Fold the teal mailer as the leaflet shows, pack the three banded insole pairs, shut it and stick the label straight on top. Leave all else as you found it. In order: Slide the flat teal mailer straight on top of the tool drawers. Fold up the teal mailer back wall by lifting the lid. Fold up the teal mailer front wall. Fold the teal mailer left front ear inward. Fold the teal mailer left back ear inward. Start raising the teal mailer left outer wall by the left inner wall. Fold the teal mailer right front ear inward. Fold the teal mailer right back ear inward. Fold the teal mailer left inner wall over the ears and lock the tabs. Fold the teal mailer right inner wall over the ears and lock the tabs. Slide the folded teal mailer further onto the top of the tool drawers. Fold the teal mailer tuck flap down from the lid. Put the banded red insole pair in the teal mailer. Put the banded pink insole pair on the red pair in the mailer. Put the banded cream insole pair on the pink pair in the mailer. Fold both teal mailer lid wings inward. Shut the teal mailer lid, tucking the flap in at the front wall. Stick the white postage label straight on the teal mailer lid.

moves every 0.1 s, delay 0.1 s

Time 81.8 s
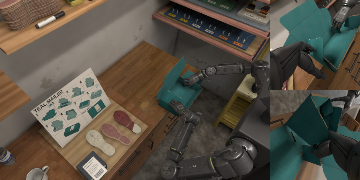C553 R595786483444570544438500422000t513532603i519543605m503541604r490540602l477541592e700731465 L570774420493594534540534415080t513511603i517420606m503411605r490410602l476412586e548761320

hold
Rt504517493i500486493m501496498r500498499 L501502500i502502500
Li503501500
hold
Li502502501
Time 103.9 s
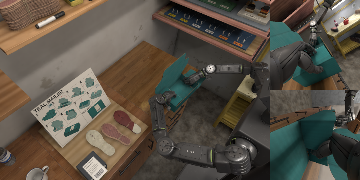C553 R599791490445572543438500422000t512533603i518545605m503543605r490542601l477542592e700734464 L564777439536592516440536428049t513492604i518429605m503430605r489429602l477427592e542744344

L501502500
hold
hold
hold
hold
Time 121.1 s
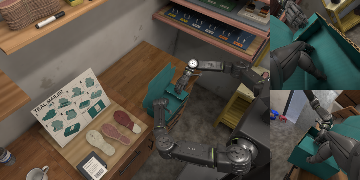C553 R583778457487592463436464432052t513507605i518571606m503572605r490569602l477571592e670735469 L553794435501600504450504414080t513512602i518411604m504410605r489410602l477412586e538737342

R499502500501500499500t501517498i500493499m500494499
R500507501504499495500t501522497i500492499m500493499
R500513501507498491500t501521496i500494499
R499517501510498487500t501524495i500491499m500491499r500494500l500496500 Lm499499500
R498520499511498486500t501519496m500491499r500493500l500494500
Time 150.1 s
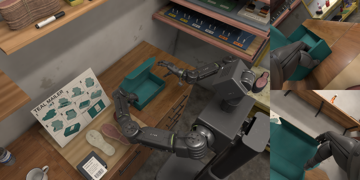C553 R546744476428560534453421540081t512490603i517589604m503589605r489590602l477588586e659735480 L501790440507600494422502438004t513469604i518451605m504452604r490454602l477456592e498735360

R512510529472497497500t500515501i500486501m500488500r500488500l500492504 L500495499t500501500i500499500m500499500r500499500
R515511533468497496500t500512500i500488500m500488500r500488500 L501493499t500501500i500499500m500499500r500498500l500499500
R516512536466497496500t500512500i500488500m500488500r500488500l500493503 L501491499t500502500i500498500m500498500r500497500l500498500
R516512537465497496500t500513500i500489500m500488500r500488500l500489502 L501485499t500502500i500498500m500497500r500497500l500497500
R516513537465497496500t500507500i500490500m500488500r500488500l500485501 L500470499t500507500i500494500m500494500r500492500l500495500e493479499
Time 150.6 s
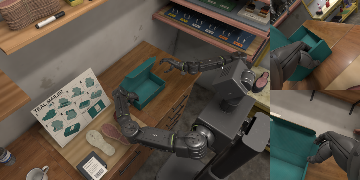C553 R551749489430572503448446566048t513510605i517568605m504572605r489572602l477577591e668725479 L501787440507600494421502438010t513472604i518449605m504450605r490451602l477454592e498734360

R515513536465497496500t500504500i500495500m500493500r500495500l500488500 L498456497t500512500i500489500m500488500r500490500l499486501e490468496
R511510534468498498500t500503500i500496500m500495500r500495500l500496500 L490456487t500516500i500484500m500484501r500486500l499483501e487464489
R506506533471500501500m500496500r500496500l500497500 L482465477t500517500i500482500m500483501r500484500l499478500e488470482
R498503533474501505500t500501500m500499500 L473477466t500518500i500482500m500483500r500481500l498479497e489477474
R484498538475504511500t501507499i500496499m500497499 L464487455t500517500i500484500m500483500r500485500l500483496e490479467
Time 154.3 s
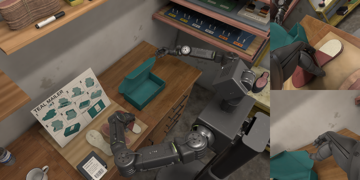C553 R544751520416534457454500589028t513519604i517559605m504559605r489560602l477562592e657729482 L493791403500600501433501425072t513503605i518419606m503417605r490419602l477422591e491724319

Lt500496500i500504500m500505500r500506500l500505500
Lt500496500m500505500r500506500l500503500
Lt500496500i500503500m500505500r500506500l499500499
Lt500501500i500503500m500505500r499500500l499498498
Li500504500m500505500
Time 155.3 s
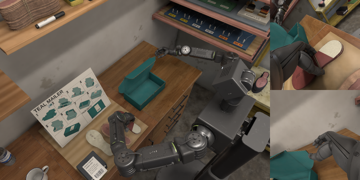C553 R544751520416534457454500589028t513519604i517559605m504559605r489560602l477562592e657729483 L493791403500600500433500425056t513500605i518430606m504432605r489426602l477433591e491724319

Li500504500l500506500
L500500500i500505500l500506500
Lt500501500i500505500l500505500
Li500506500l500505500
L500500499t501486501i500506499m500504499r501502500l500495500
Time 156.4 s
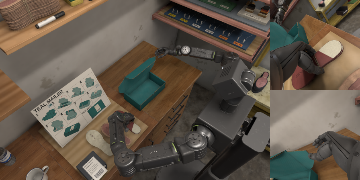C553 R544751520416534457454500589028t513519604i517559605m504559605r489560602l477562592e657729482 L492791403500600500433500425050t513497605i517436605m503433605r490429602l477438591e491724319

L501482499
L500475499
L500468499
L500470499t500464494
L501480499
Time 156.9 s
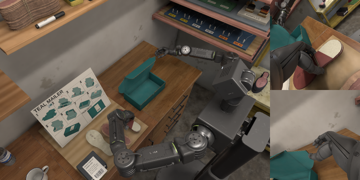C553 R544751520416534457454500589028t513519604i517559605m504559605r489560602l477562592e657729482 L492783403500600500433500425049t514497605i518436605m503433605r489429602l477439591e491721318

hold
hold
hold
L505494509500489500500e499494502
L511488518500479500500e498490504
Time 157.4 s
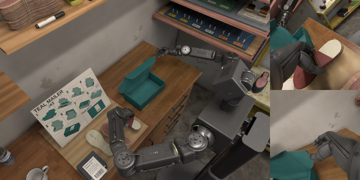C553 R544751520416534457454500589028t513519604i517559605m504559605r489560602l477562592e657729483 L492779403500600500433500425049t513497605i518436605m503433605r489429602l477439591e491719317

L516481528500469500500e497484506
L519479533500465500500
L521479538500462500500t499464494i500520495
L524482543501461500500
L528487551501461500500
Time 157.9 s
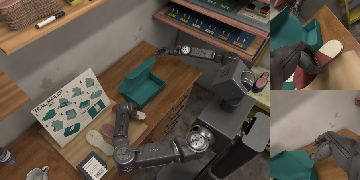C553 R544751520416534457454500589028t513519604i517559605m504559605r489560602l477562592e657729483 L498772415500600499469499405049t513497605i518436605m503433605r489429602l477439591e489713321

L532492559501462500500
L535496566501461500500
L537499570501461501500
L538500572502460501500e523511593
L539501571501461501500e535506596
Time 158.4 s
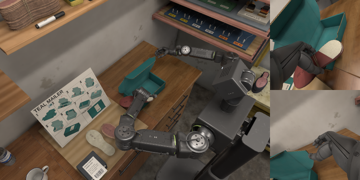C553 R544751520416534457454500589028t513519604i517559605m504559605r489560602l477562592e657729483 L512769440500600499525499403050t512497605i518437605m504433605r490429602l477439591e490712348

L537505568501462500500e546497593
L532511562501466501500e554492586
L519526545501477501500e544501559
L506540526501488501500e530516534
L496549511e518527517
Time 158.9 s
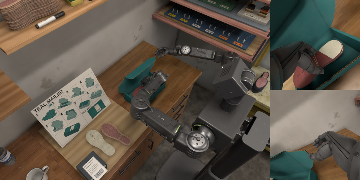C553 R544751521416534457454500589028t513519604i517559605m504559605r489560602l477562592e657728482 L526773468500600500570500428050t512497605i518437605m504433605r490429602l477439591e508712384

L492548504e512533507
L494540501
L497530500
L500518499t502464494i499520495r501505499
hold
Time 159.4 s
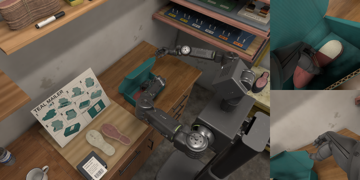C553 R544751520416534457454500589028t513519604i517559605m504559605r489560602l477562592e657728483 L525791472500600500572500431050t512497605i518437605m504433605r490429602l477439591e514723388

hold
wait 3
L500499498
hold
L499499497
hold
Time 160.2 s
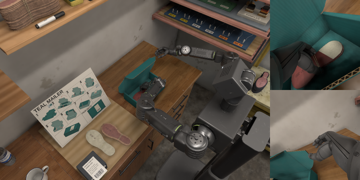C553 R544751521416534457454500589028t513519604i517559605m504559605r489560602l477562592e657728483 L525793472500600500572500431050t512497605i518436605m504433605r490429602l477439591e514725388

hold
hold
hold
L501497499t501481499i499510498m500505499r500503500
L501495499t500499500i500501500m500501500r500501500
L501490498t500501500i500499500m500499500r500499500l500499500
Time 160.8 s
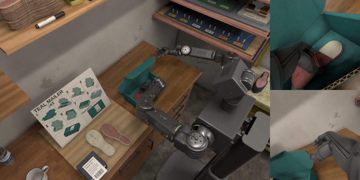C553 R544751521416534457454500589028t513519604i517559605m504559605r489560602l477562592e657728483 L524793472500600500572500431050t512498605i518436605m504433605r490429602l477439591e514725388

L501482497t500501500i501498500m500498500r500498500l500498500
L503464495t500501500i500498500m500497500r500497500l500497500
L504449491500501500500t500501500i500497500m500497500r500497500l500496500
L496445477500507500500t500508499i500488500m500488500r500490500l500488500e475466477
L486453460500515500500t500509499i500483500m500487500l500483498e464466460
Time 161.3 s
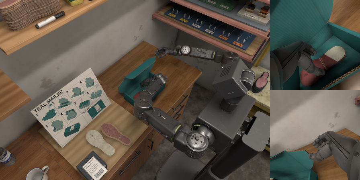C553 R544751521416534457454500589028t513519604i517559605m504559605r489560602l477562592e657728483 L525780470500600500572500430058t512501605i518432605m503429605r490425602l477434592e511719386

L473470444499523500500t500506499i500487500r499492500l500485496
L466485433499529500500t500501500
L461495428499532500500t500498501i500498500l500496498
L460498427500533499500t500497501e471491409
L461500427500533499500e481491410
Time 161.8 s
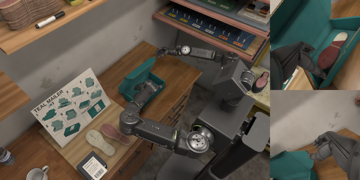C553 R544751520416534457454500589028t513519604i517559605m504559605r489560602l477562592e657729483 L513770446499600500542501409078t512508604i518416606m503417605r489416602l477417588e494709361

L461503427499533499500e491489415
L461507427499533500500l500501501
L460511428500533500500
L460513429500533500500l499500500
L460515429500532499500
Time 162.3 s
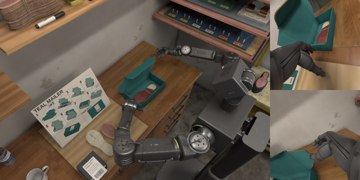C553 R544751520416534457454500589028t513519604i517559605m504559605r489560602l477562592e657728482 L496773416499600500494500400076t512505605i518416606m503417605r489416602l477417588e489706325

L460516429500532499500l500499500
L462516431501532499500
L466514438501529500500
L473511449500524500500
L483507467500515500500
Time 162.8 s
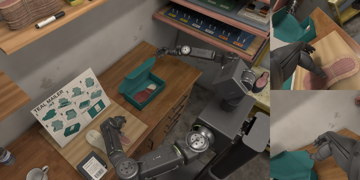C553 R544751520416534457454500589028t513519604i517559605m504559605r489560602l477562592e657728482 L479779388500600501451501413076t512505605i518416606m503417605r489416602l477416588e494713305

L492504483
hold
L500500498
hold
L500502499
L500514497500499500500
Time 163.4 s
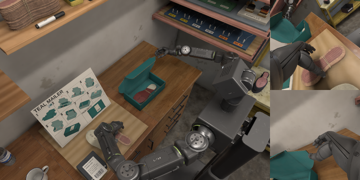C553 R544751520416534457454500589028t513519604i517559605m504559605r489560602l477562592e657728482 L475780382500600501443500418076t512505605i518416606m503417605r489416602l477416588e494714303

L499526496500498500500
L500531497
L500527498e497507508
L501517499
L500507499500499501500
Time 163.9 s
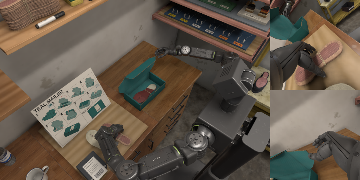C553 R544751520416534457454500589028t513519604i517559605m504559605r489560602l477562592e657728482 L475790382501600500444501417076t512505605i518416606m503417605r489416602l477416588e494717305

hold
hold
hold
L500500499t500498500i500502500m500504501r500504500
L500499499t500496500i500504500m500506501r500506500l500502501
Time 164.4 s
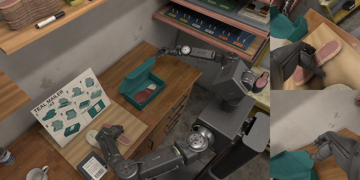C553 R544751520416534457454500589028t513519604i517559605m504559605r489560602l477562592e657729483 L475791382500600501445501416076t512505605i518416606m504417605r489416602l477416588e494717305

L500498499r500506500
Lt500497500i500503500r500506500
Lt500497500i500503500m500505500r500506500l500502501
Lt500497500i500504500m500504500r500501500l500502501
Lt500501500m500505500l500503501
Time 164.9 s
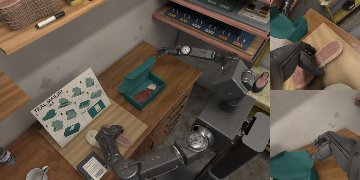C553 R544751520416534457454500589028t513519604i517559605m504559605r489560602l477562592e657729483 L475791382500600500445500417066t513501605i518422606m504422606r489423602l477419589e494717305

Lt500502500i500503500m500505500l500504502
Li500503500m500505500
Li500504500m500505500l500506501
Lm500505500l500507501
Li500504500m499500500l500506500
Li500504500l500505500
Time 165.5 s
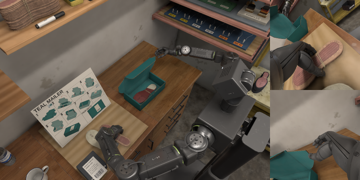C553 R544751520416534457454500589028t513519604i517559605m504559605r489560602l477562592e657729483 L475791382500600500445500416063t513504605i518428606m504429606r489423602l477428592e494717305

Li500504500l500505500
Li500504500l500506500
L502500500i500505500l500505500
L502500501t500498500i500500499r500501500l500499500
Lt500484501i500506499m501504499r500503500
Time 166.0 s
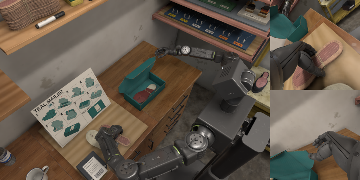C553 R544751520416534457454500589028t513519604i517559605m504559605r489560602l477562592e657729482 L475791382500600500445500416061t513504604i518433606m503428606r489423602l477436592e494717305

Lt501469500i499512498m501507499r500504500
Lt502461496i499519496m501510498r500506500
Lt502463496i499520496r500506500
Li499521496m500512498l500501500
L501498499
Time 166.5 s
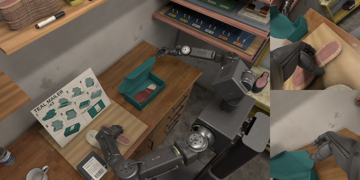C553 R544751520416534457454500589028t513519604i517559605m504559605r489560602l477562592e657729483 L475791382500600500445500416055t513499605i518433605m504429605r489426602l477434592e494717305

L501495499
L501489499
L501482499
L501474499t500464496r501505500
L501468499
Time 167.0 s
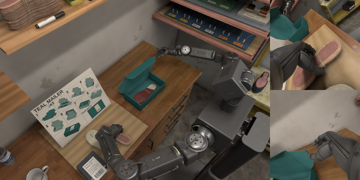C553 R544751520416534457454500589028t513519604i517559605m504559605r489560602l477562592e657729483 L475787382500600500445500416055t514499605i517433605m503429605r489426602l477434592e494716304

L501470500
Lt499464495i500521496
hold
L501498499
hold
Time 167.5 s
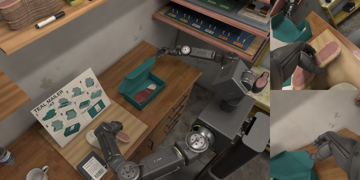C553 R544751520416534457454500589028t513519604i517559605m504559605r489560602l477562592e657729483 L475779382500600500445500416055t513499605i518433605m503429605r489426602l477434592e495714302

hold
L509495514500492500500
L518491530500482500500
L528486547500472500500e494489513
Re499500500 L534484556500467500500e491484521
L538482562501464500500
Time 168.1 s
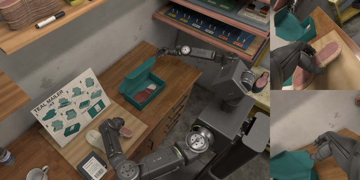C553 R544751520416534457454500589028t513519604i517559605m504559605r489560602l477562592e657729482 L480777390500600499460499408055t513499605i518433605m503429605r490426602l477434592e494712303

L539482563501463500500
L540483565502464500500
L540485566502466500500
L541490568502469501500
L541494568502472501500e498502581
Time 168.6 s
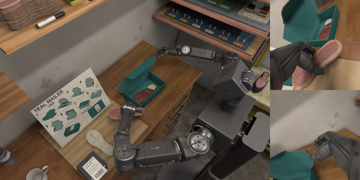C553 R544751520416534457454500589028t513519604i517559605m504559605r489560602l477562592e657728483 L496770416500600499511499401055t513499605i518433605m503429605r490426602l477434592e489705322

L541497569501475501500e506503587
L541499568501476500500e514505587
L541500568501477500500e523507587
L541500568501478501500e533509587
L540502567501478501500e541511583
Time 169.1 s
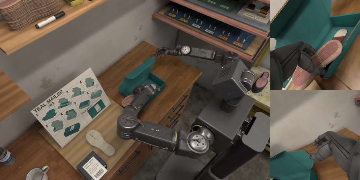C553 R544751521416534457454500589028t513519604i517559605m504559605r489560602l477562592e657728483 L513769445501600499547499412055t513499605i518433605m503429605r490426602l477434592e493707358

L538506564501479501500e548513576
L525520548501485501500e540519554
L510535531501491501500e529526533
L497545515e518529517
L493545508501499500500e513528510
